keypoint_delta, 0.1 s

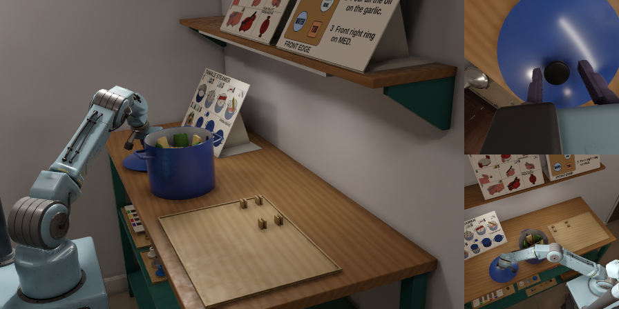R -359 647 1853, 8 92 38, 98 0 -21, 52. Camera 706, -2 35 94, 100 5 0

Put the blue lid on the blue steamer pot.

R503517499
